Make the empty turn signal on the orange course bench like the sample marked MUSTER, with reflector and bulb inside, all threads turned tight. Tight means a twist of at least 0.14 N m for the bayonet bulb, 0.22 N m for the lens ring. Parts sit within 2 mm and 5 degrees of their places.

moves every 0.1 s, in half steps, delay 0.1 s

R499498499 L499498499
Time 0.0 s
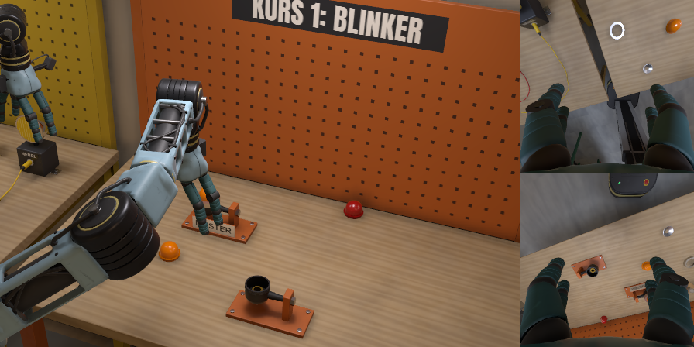C533 R471691509500600500423500564112t519434631i519566631m481566631r481434631e456649435 L381688580500600500577500437112t519566631i519434631m481434631r481566631e309647555

B503499497
B510495490
B520491480
R507504499 L507502499 B529486470
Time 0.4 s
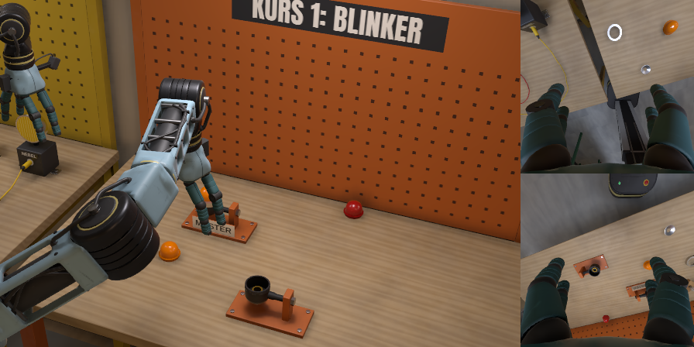C533 R474690508500600500424500565112t519434631i519566631m481566631r481434631e458649435 L385688581500600500576500435112t519566631i519434631m481434631r481566631e313647556

B537482461
B543478455
B547476451
B549476449
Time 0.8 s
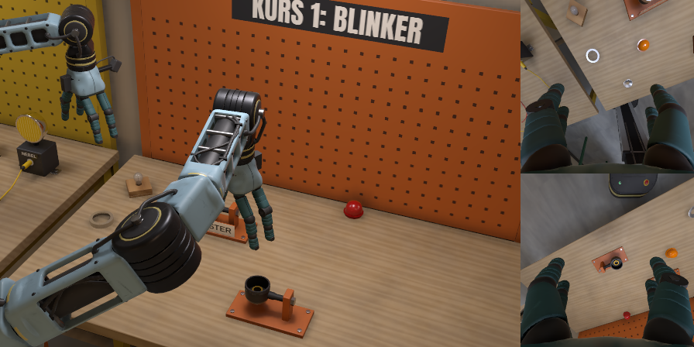C533 R499691499500600500432500574112t519434631i519566631m481566631r481434631e471649429 L419689582500600500568500427112t519566631i519434631m481434631r481566631e340647565

B548476450
B545477453
B541480458
B534484464
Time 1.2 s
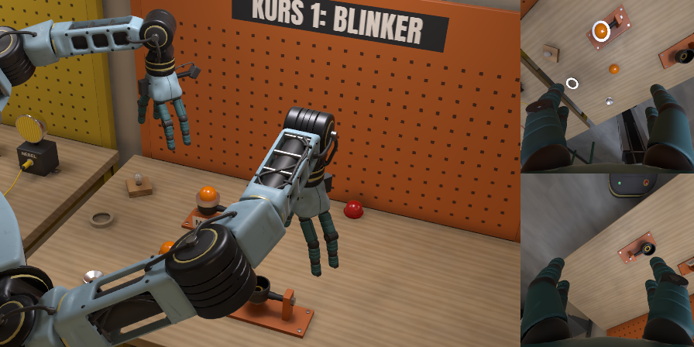C533 R526691484500600500444500583112t519434631i519566631m481566631r481434631e488649418 L458689577500600500557500418112t519566631i519434631m481434631r481566631e378647572

B526488473
B516492483
hold
hold
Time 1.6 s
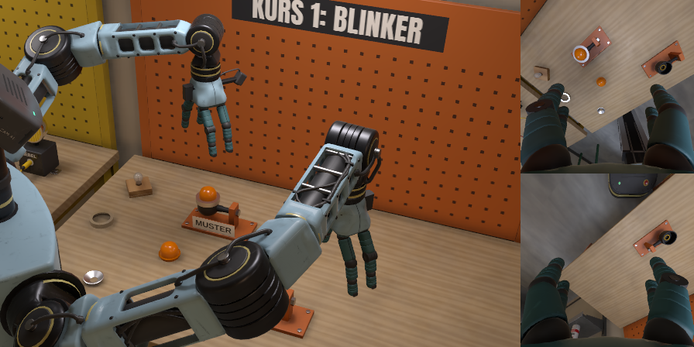C533 R538691475499600500449500586112t519434631i519566631m481566631r481434631e497649410 L478689573499600500551500414112t519566631i519434631m481434631r481566631e400647574

hold
hold
hold
hold
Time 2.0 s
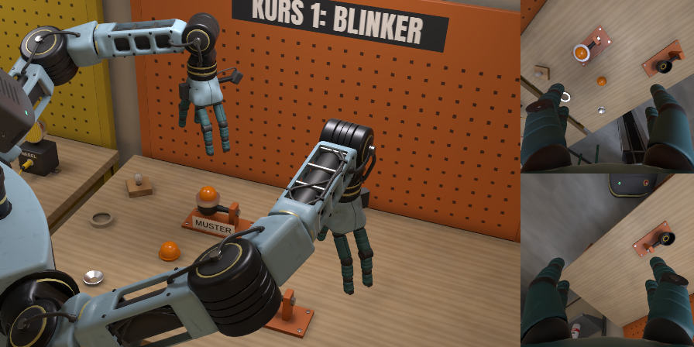C533 R537690475500600500449500586112t519434631i519566631m481566631r481434631e497649411 L476688573500600500551500414112t519566631i519434631m481434631r481566631e401647574

hold
hold
hold
hold
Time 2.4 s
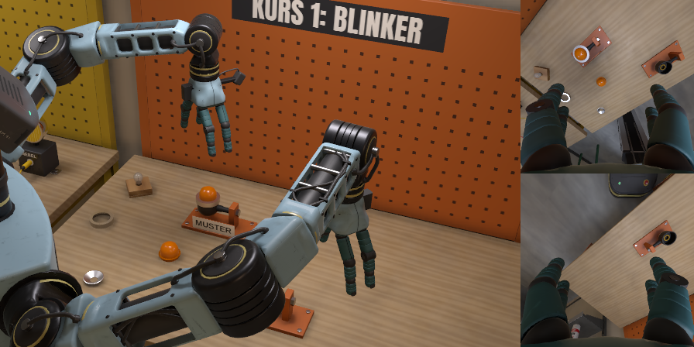C533 R537691475500600500449500586112t519434631i519566631m481566631r481434631e497649411 L477688573500600500551500414112t519566631i519434631m481434631r481566631e401647574

hold
hold
R499494499 L499494499
R496484498e501486504 L496484498e504486499
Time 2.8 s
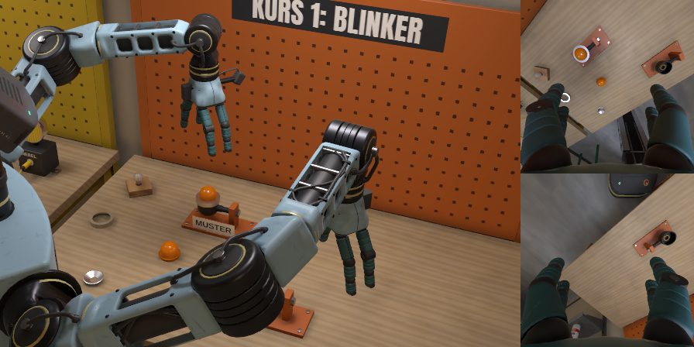C533 R537691475500600500449500586112t519434631i519566631m481566631r481434631e497649411 L477688573500600500551500414112t519566631i519434631m481434631r481566631e401647574

R496466498e501470504 L496466498e504470499
R496450498e501454504 L496450498e504454499
R497436497e501444507 L497436497e506444497
R499434499e501442507 L499434499e506442497
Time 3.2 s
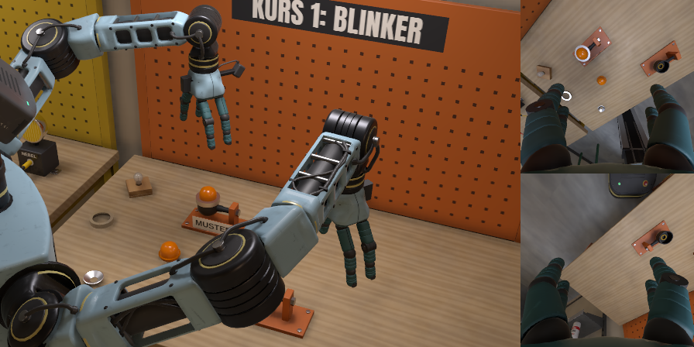C533 R537685475500600500449500586112t519434631i519566631m481566631r481434631e497645411 L476683573500600500551500414112t519566631i519434631m481434631r481566631e401643574

R499434499e501440507 L499434499e506440497
R499436499e500440506 L497436500e506440497
R499440499e501442504 L497440500e504442499
R496440498e501442504 L496440498e504442499
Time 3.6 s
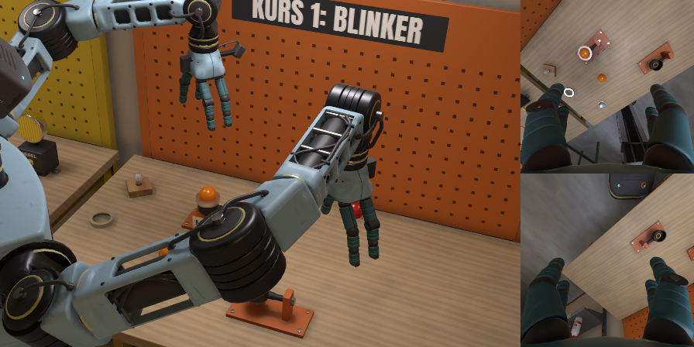C533 R537675475500600500449500586112t519434631i519566631m481566631r481434631e497635411 L477672573500600500551500414112t519566631i519434631m481434631r481566631e401633573

R496442498e501444504 L497442497e504444499
R496442498e501444504 L497442497e504444499
R499446499e501444504 L499446499e504446499
R499456499e503448503 L497456500e504448502
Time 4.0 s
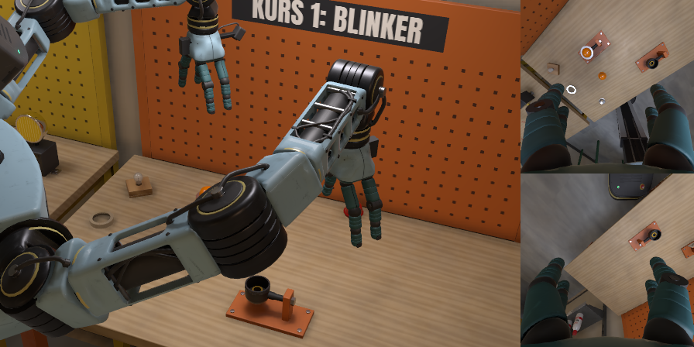C533 R537665475500600500449500586112t519434631i519566631m481566631r481434631e497626411 L477663573500600500551500414112t519566631i519434631m481434631r481566631e401624573

R499470499e503464503 L497472500e504464502
hold
hold
hold
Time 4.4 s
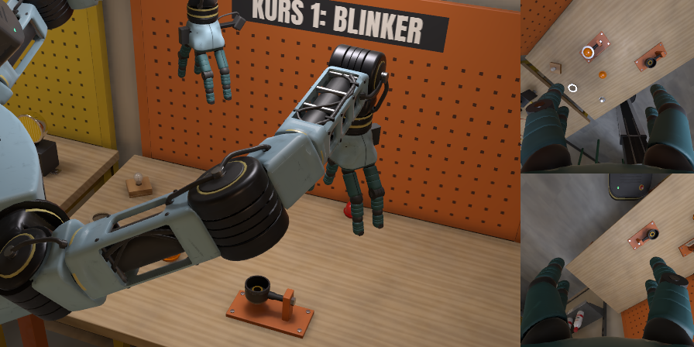C533 R537661475500600500449500586112t519434631i519566631m481566631r481434631e497619411 L476659573500600500551500414112t519566631i519434631m481434631r481566631e401617574

hold
hold
R496498498
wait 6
L483516491t500498500i500502500m500502500r500497500
L467534485t500488500i500512500m500512500r500488500
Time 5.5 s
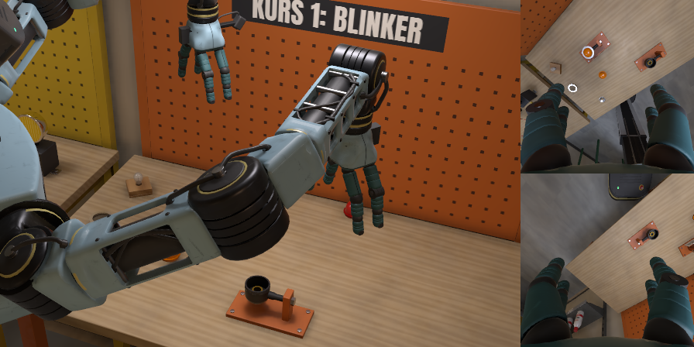C533 R537661475500600500449500586112t519434631i519566631m481566631r481434631e497619411 L477658573500600500551500414112t519566631i519434631m481434631r481566631e401617574

L446560477t500488500i500512500m500512500r500488500
L429578471t500489500i500511500m500511500r500489500
L418590465t500489500i500511500m500511500r500489500
L412598462t500489496i500511498m500511498r500489498
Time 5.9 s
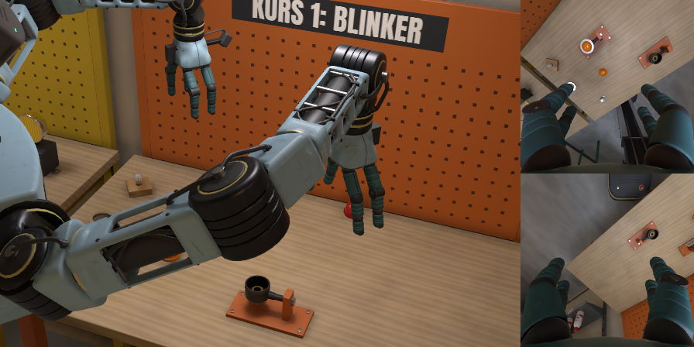C533 R537661475500600500449500586112t519434631i519566631m481566631r481434631e497619411 L469668570500600501551500414089t519552631i519447631m481447631r481553631e394619578

L411600460t500489491i500511494m500511494r500489493
L411602460t500484483i500512487m500512487r500487486e431542523
L411602460t500485484i500516483m500516483r500484483e434542518
L411600460i500513485m500513485r500487486e437546515
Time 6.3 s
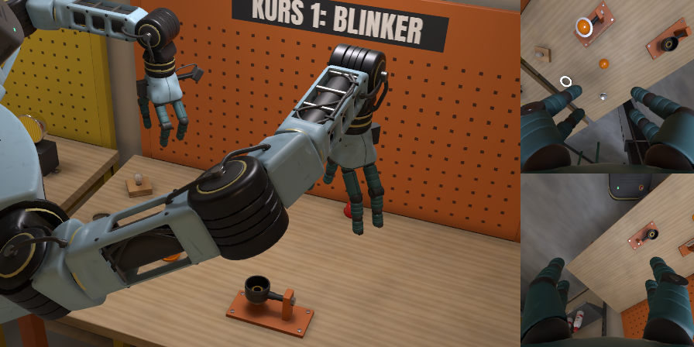C533 R537661475500600500449500586112t519434631i519566631m481566631r481434631e497619411 L454685564500600501551500414056t519534619i519462623m481462623r481537623e381626583

L411600460t500497499i500508497m500508497r500492497e440550512
L412602462t500499498i500503496m500503496r500497496e442560511
L419610466t500494497i500508497m500508497r500492497e446568509
L427616472t500488493i500517491m500517491r500483491e452572507
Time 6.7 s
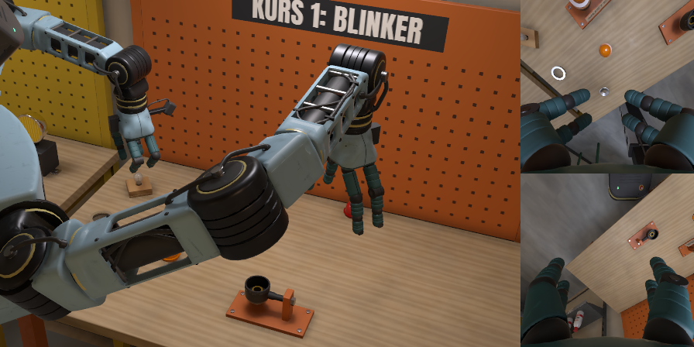C533 R537661475500600500449500586112t519434631i519566631m481566631r481434631e497619411 L440702558500600500551500414038t519527612i519473614m481473614r481527614e371634585

L434620477t500499499i500502498m500502498r500499498e462566503
L438622478t500505502i500494500m500494500r500506500e465560500
L438622478r500510502e470554498
Re501506504 L440622477e476552495
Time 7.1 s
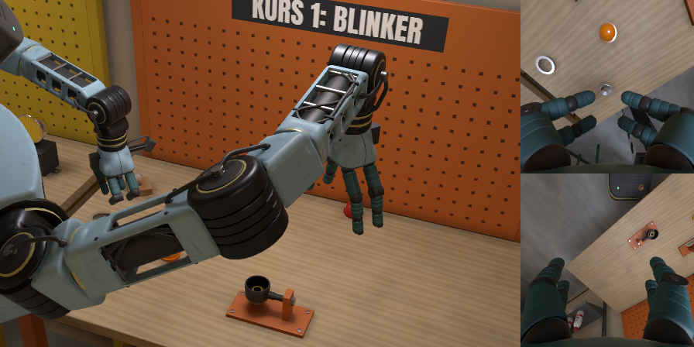C533 R537661475500600500449500586112t519434631i519566631m481566631r481434631e498619411 L430721555500600500551500414032t519525611i519477611m481477611r481523610e364646586

L443622477e485548495
L446624474t500501500e496544498
L447620470e506546497
L449614466
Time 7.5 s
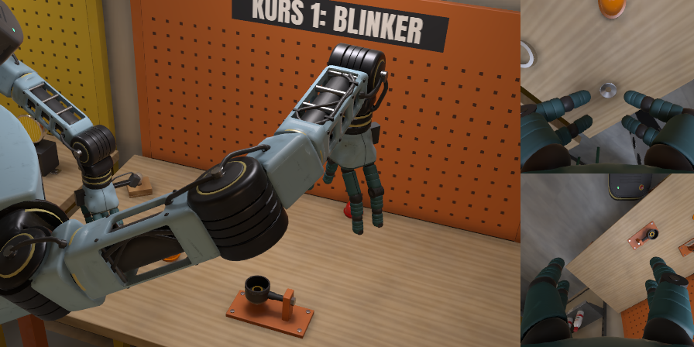C533 R537661475500600500449500586112t519434631i519566631m481566631r481434631e498619411 L421742551499600500551500414037t519527611i519473611m481473611r481527611e361654585

L460598472
L474582481
L486554488
hold
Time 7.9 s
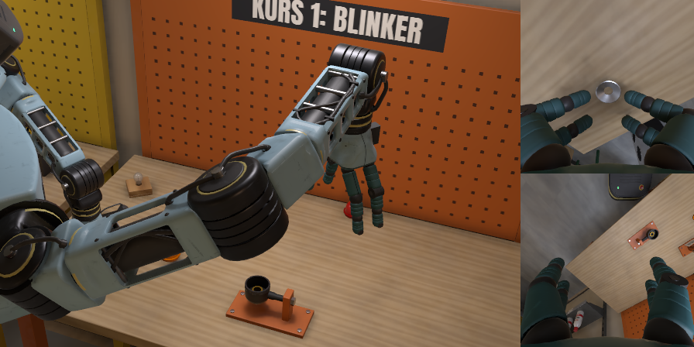C533 R537661475500600500449500586112t519434631i519566631m481566631r481434631e498619411 L415758547499600500551500414038t519527611i519473611m481473611r481527611e364660585

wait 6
L499498499
hold
hold
L499518499
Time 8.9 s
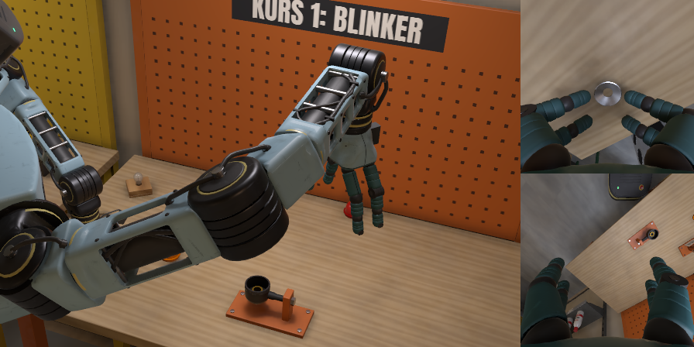C533 R537661475500600500449500586112t519434631i519566631m481566631r481434631e498619411 L415760547500600500551500414038t519527611i519473611m481473611r481527611e365662585

L500536497e516522499
L500546497
L500544497
L500530500
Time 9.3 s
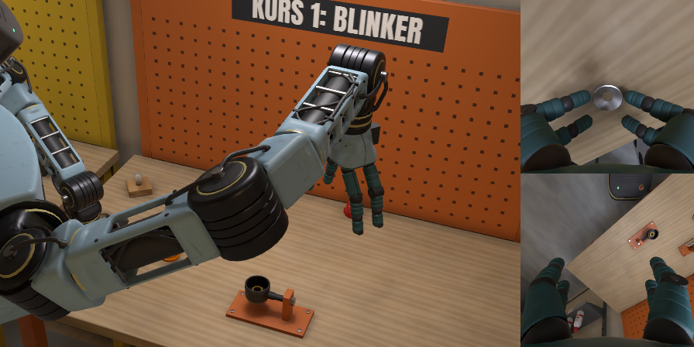C533 R537661475500600500449500586112t519434631i519566631m481566631r481434631e498619411 L415764546500600500551500414038t519527611i519473611m481473611r481527611e367664585

L499516499
hold
Lt500496498i500504498m500504498r500496498
Lt500490498i500510498m500510498r500490498
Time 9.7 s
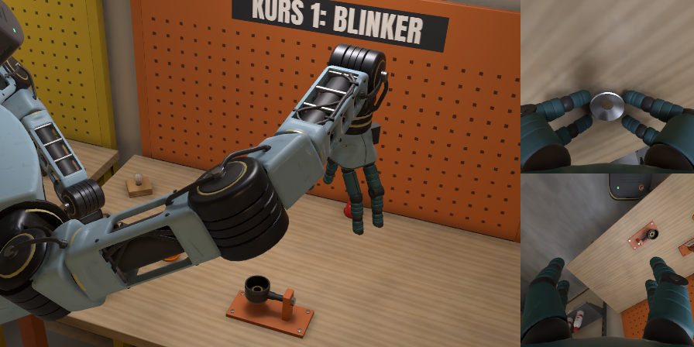C533 R537661475500600500449500586112t519434631i519566631m481566631r481434631e498619411 L415768546500600500551500414038t519527611i519473611m481473611r481527611e369666585

Lt500490498i500510498m500510498r500490498
Lt500494499i500506499m500506499r500494499
Lt500499499i500501499m500501499r500499499
Lt500498498i500503498m500503498r500497498
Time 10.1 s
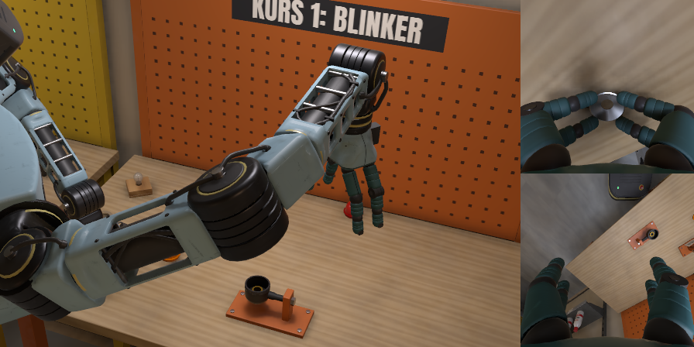C533 R537661475500600500449500586112t519434631i519566631m481566631r481434631e498619411 L415768546500600500551500414019t519517609i519482609m481482609r481518609e369666585

Lt500498499m500504498r500496498
Li500503499
Lr500497499
hold
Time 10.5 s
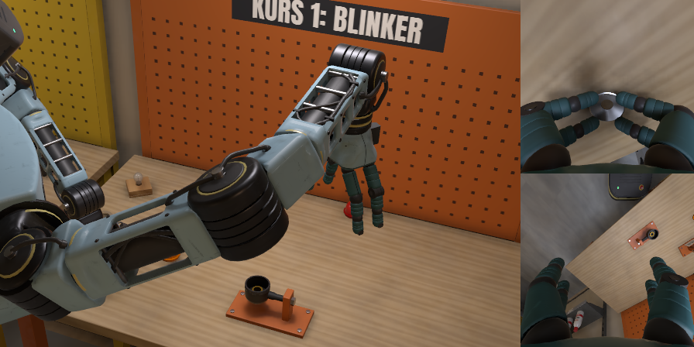C533 R537661475500600500449500586112t519434631i519566631m481566631r481434631e498619411 L415768546500600500551500414018t519517608i519483608m481482609r481517609e369666585

Lt500498499
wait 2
L499480499
L499456499501500499500
L503424497
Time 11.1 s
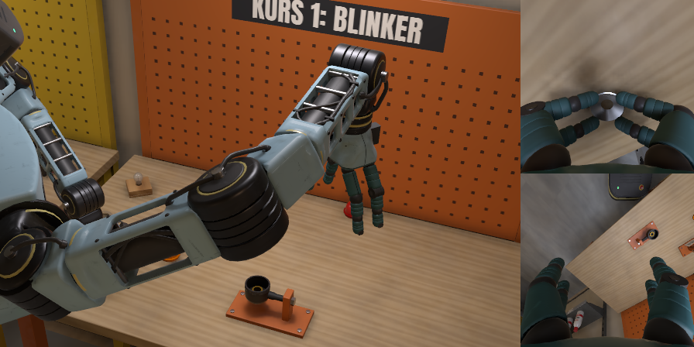C533 R537661475500600500449500586112t519434631i519566631m481566631r481434631e498619411 L415767547500600500551500414018t519517609i519483609m481482609r481517609e369666585

L511400495
L536392488
L563396482
L594418475
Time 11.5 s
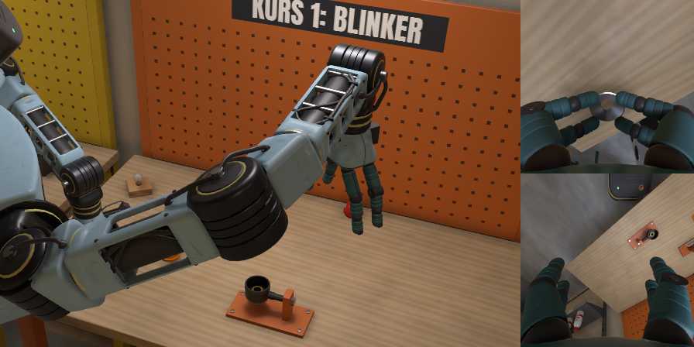C533 R537661475500600500449500586112t519434631i519566631m481566631r481434631e498619411 L418752546501600500551500414018t519517609i519483609m481483609r481517609e363661585

L617444470e617496511
L630466466e639502502
L634478465e642502491
L636482464
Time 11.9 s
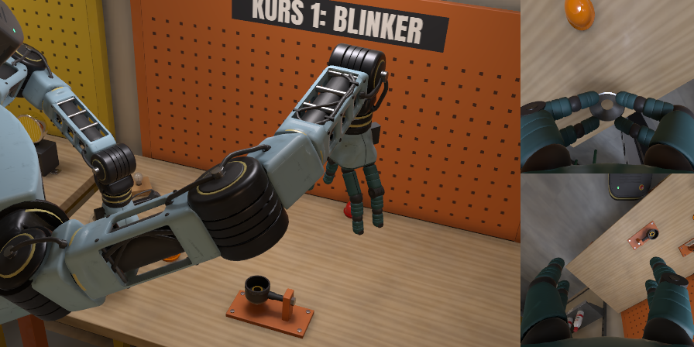C533 R537661475500600500449500586112t519434631i519566631m481566631r481434631e498619411 L437743541500600501551501414017t519517609i519483609m481483609r481517609e379660587

L636484464
L636486464
L636486464
L637488465
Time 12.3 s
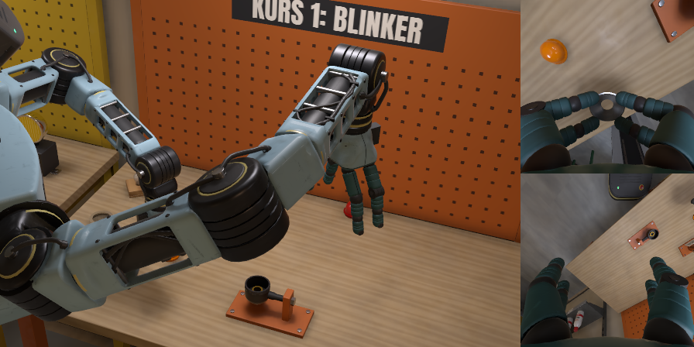C533 R537661475500600500449500586112t519434631i519566631m481566631r481434631e498619411 L459741536499600501551501414017t519517609i519483609m481483609r481517609e400661582

L636488466
L636488466
L636488466
L633488466
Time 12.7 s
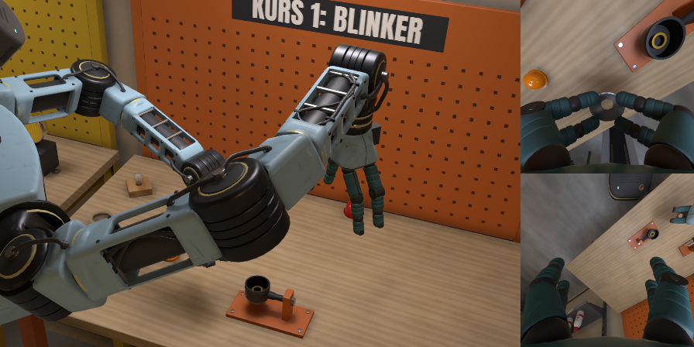C533 R538661475500600500449500586112t519434631i519566631m481566631r481434631e498619411 L481739530499600500551501414017t519517609i519483609m481483609r481517609e418663572

L627494469
L604504474
L578512481
L546512490
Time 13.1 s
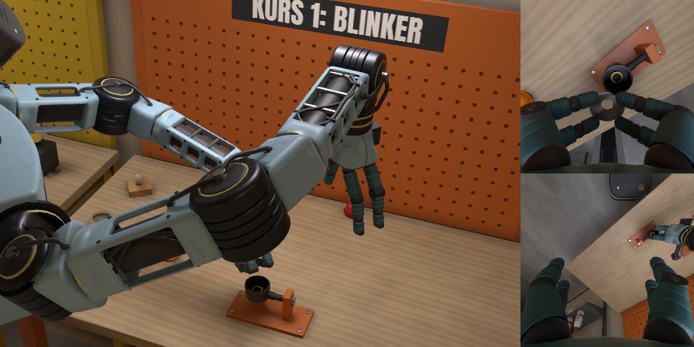C533 R538661475500600500449500586112t519434631i519566631m481566631r481434631e498619411 L501739525499600500551501414017t519517609i519483609m481483609r481517609e432664557

L523508498
hold
hold
hold
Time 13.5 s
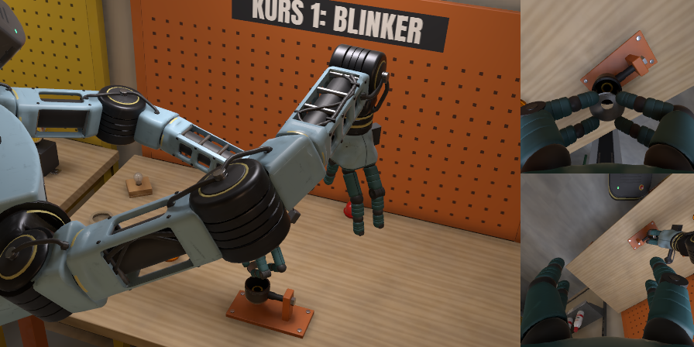C533 R537661475500600500449500586112t519434631i519566631m481566631r481434631e498619411 L506740524500600500551500414017t519517609i519483609m481483609r481517609e436666550

hold
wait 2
L493498501
hold
hold
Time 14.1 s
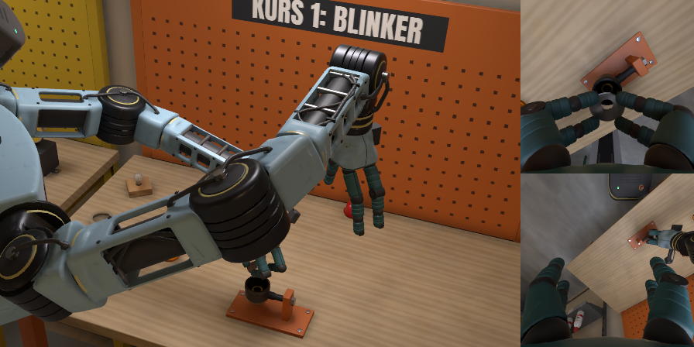C533 R538661475500600500449500586112t519434631i519566631m481566631r481434631e498619411 L506740524500600500551500414017t519517609i519483609m481483609r481517609e436666550

hold
hold
L499520501
L499540501499500501500
L499550501
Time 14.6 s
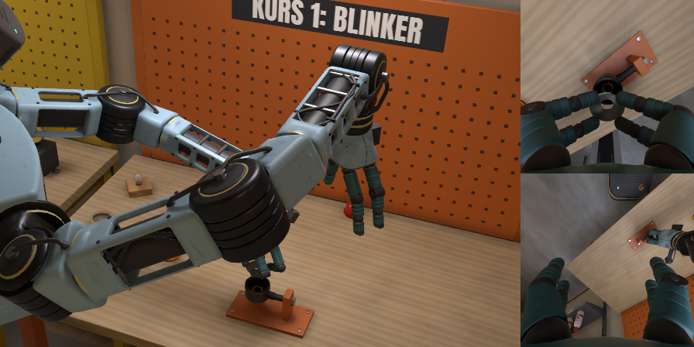C533 R538661475500600500449500586112t519434631i519566631m481566631r481434631e498619411 L506741524500600500551500414017t519517609i519483609m481483609r481517609e436666551

L499546501
L497532500t500501500i500500499m500501499r500500499
Lt500505500i500495500m500496500r500504500
Lt500508501i500492501m500492501r500508501
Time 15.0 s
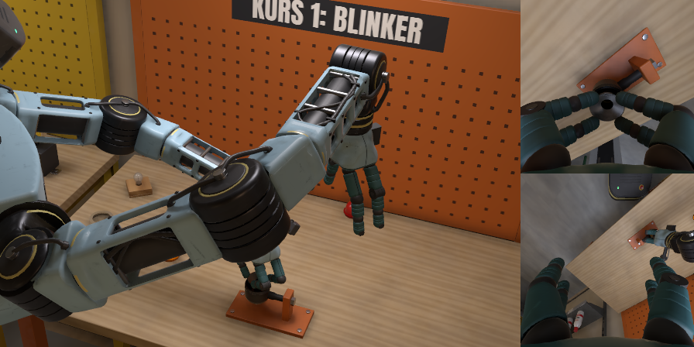C533 R538661475500600500449500586112t519434631i519566631m481566631r481434631e498619411 L506748524499600500551500414018t519517609i519483609m481483609r481517609e436670547

Lt500507501i500492501
L496500501i500495501
hold
hold
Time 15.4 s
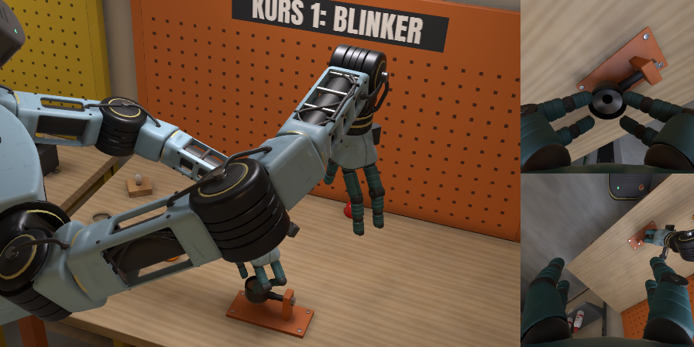C533 R537661475500600500449500586112t519434631i519566631m481566631r481434631e498619411 L506749524500600500551500414033t519525609i519476609m481476610r481524610e436670547

L497496500t500502502i500498502m500498502r500502502
L497486500
L497472500
L496454501
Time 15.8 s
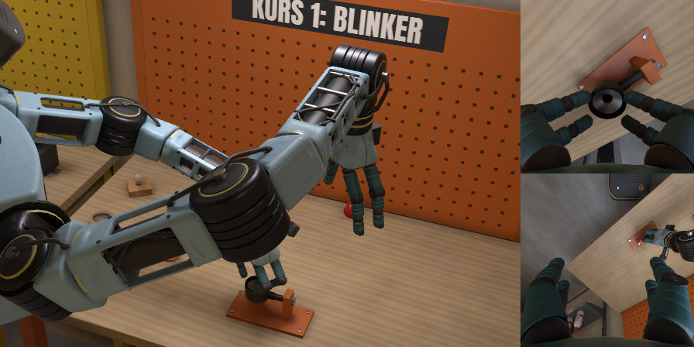C533 R538661475500600500449500586112t519434631i519566631m481566631r481434631e498619411 L506748524500600500551500414037t519527611i519474611m481474611r481526611e436670547

L496444501
L496454501
L496472501
hold
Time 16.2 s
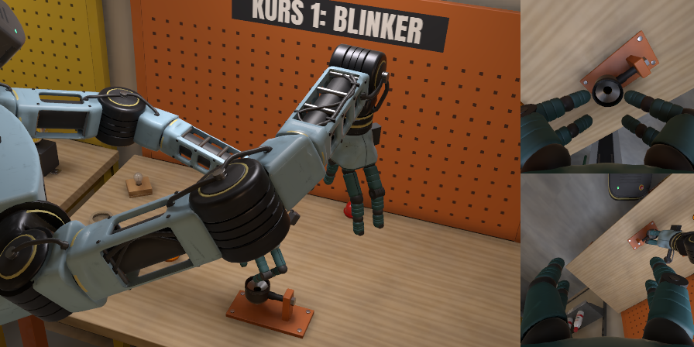C533 R537661475500600500449500586112t519434631i519566631m481566631r481434631e498619411 L506741524500600500551500414038t519527611i519473611m481473611r481527612e436667550

hold
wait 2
Lt500502502i500498502m500498502r500502502
Lt500510511i500490511m500490511r500510511
Lt500523518i500476518m500476518r500525518
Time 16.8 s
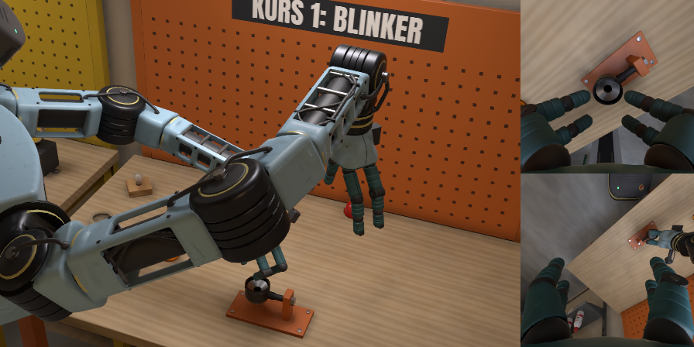C533 R538661475500600500449500586112t519434631i519566631m481566631r481434631e498619411 L506740524500600500551500414039t519527612i519473612m481473612r481527612e436666550

Lt500531516i500467517m500467517r500533517
Lt500525509i500472510m500472510r500528510
Li500482502m500482502r500517502
Lt500507500i500492500
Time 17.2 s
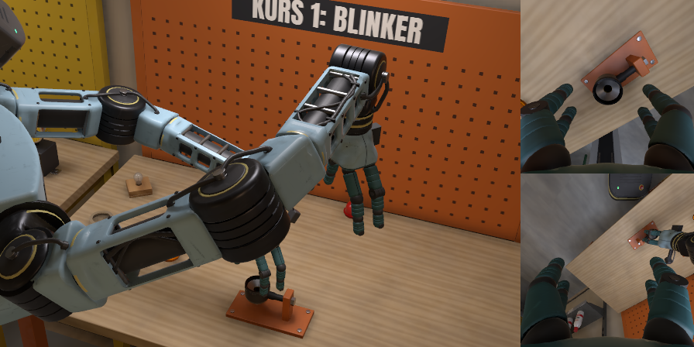C533 R538661475500600500449500586112t519434631i519566631m481566631r481434631e498619411 L506740524500600500551500414102t519559631i519442631m481442631r481559632e436666550

hold
Lt500502499m500499500
L494488503t500488499i500512500m500512500r500488500
L491466508500498497500t500488500
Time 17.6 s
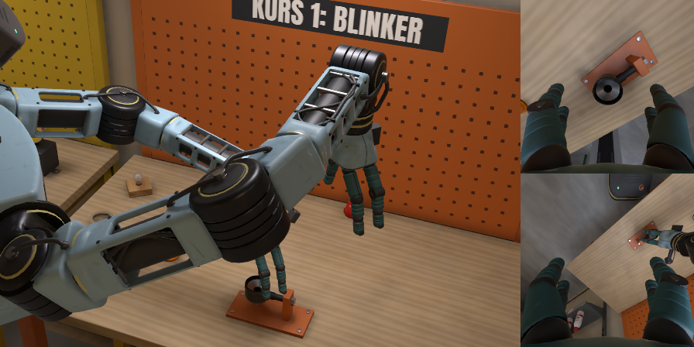C533 R538661475500600500449500586112t519434631i519566631m481566631r481434631e498619411 L506740524500600500551500414112t519565631i519434631m481434631r481565631e436666550

L478452526500494497500t500489500i500511500m500511500r500489500
L456448555499488499500t500489499i500510499m500511499r500489499
L435460583500486500500t500489500i500511500m500511500r500489500
L420474602499484501500t500489500i500511500m500511500r500489500
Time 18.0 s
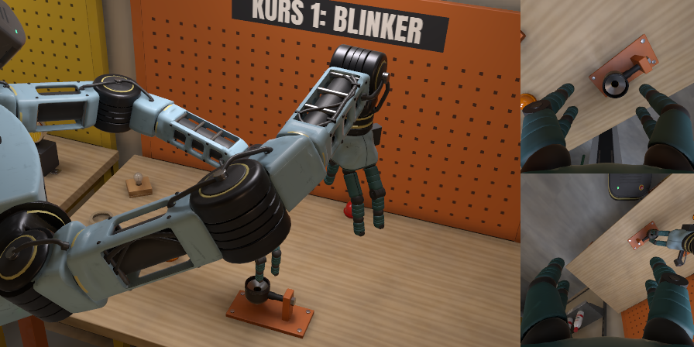C533 R538661475500600500449500586112t519434631i519566631m481566631r481434631e498619411 L502733529501600500554499416083t519549631i519449631m481450631r481550631e433663556

L411488610499482501500t500488500i500511500m500512500r500488500
L408496613499482501500t500488500i500511500m500512500r500488500
L408500613500482503500t500488500i500511500m500512500r500488500
L410500614500482503500t500490500i500511500m500512500r500488500
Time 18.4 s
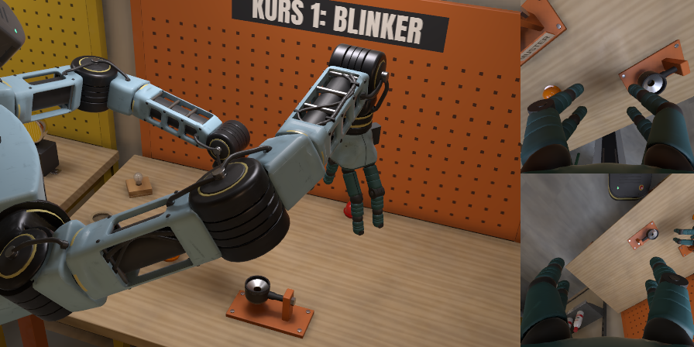C533 R537661475500600500449500586112t519434631i519566631m481566631r481434631e498619411 L489731547502600500562499421056t519534631i519462631m481464631r481536631e419660572

L410500614500482503500t500495500i500511500m500505500r500495500e405486553
L410500614500482503500t500497500i500505500m500505500r500495500e408486545
L410500614501482501500i500502499e407486538
L410500612501482501500t500495498i500506498m500508498r500492498
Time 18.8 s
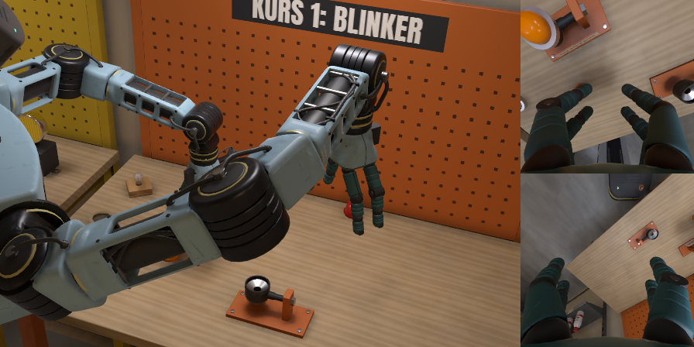C533 R537661475500600500449500586112t519434631i519566631m481566631r481434631e498619411 L475731565501600500569499428039t519527631i519472632m481472631r481528631e403658581

L410500612500482500500t500499500i500502500m500502500r500498500
L410500612499482501500
L410500612499482501500
L413500612501482501500r500501500
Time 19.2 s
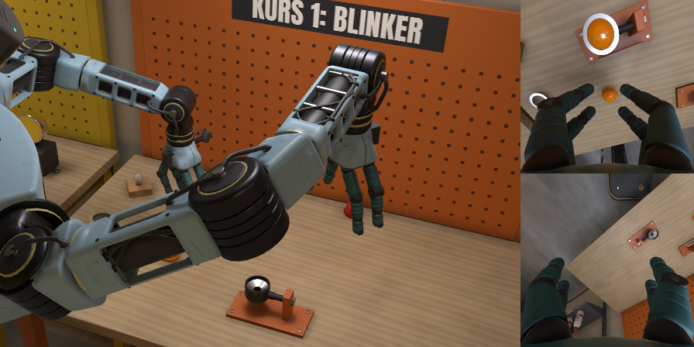C533 R537661475500600500449500586112t519434631i519566631m481566631r481434631e498619411 L461732584501600499576499435035t519525631i519474631m481475631r481525631e388657586

L413500612501482501500
L413500612501484501500
L411500610501484501500
L411500610501482501500
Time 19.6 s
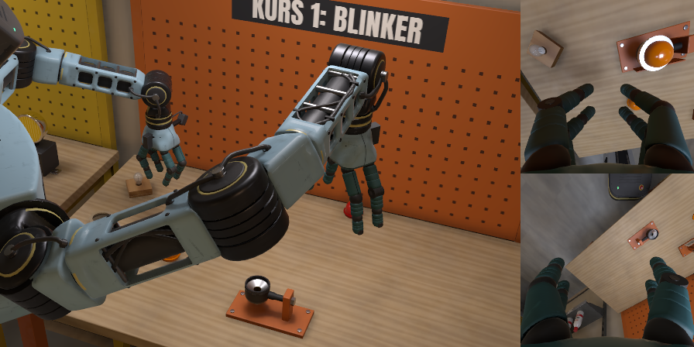C533 R537661475500600500449500586112t519434631i519566631m481566631r481434631e498619411 L447732602501600499582499443035t519525631i519474631m481474631r481525631e375656587

L411502610501482501500
L413508609501482501500
L419528601500482500500
L431554587501482501500
